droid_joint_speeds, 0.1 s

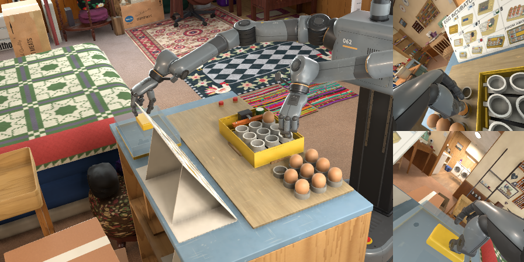R joints 62 72 -68 59 73 -37 30, 735 -572 902, 17 -5 -98, 93 -31 18, 22, tips 16 20 123, 26 72 125, 6 44 75, -13 40 67. L joints 101 40 -95 119 64 -86 123, 513 -36 910, 0 0 -100, -94 -33 0, 2, tips 17 -36 123, 24 -54 125, 6 -55 124, -13 -40 66. Torso joints 560. Base. Camera 1538 758 1704, -54 -67 -51, -74 66 -9

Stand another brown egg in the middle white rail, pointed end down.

[0.00, 0.00, 0.00, 0.00, 0.00, 0.00, 0.00, 0.77, 0.000, 0.000, 0.000, 0.000, 0.000, 0.000, 0.000, 0.000, 0.000, 0.000, 0.000, 0.000, -0.15, 0.23, -0.14, 0.12, -0.24, 0.13, -0.04, 0.67, 0.000, 0.055, 0.000, 0.006, -0.040, -0.001, 0.000, -0.049, -0.001, 0.000, 0.000, 0.000, 0.000, 0.000, 0.000, 0.00]
